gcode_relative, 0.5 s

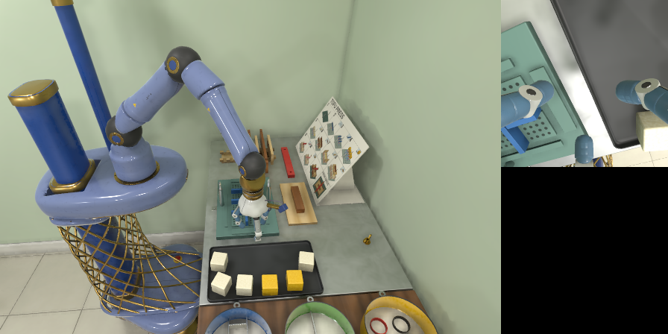R 465 -251 99, 1 3 -100, -79 -61 -2, 61, tips 0 -38 147, 33 19 146, -33 19 147. Base. Camera 420 -879 817, 5 80 -60, 100 -8 -2

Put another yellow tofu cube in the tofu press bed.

G91 G1 X14.7 Y-79.2 Z0.1 A0.4 B0.5 C-36.1 S60.6
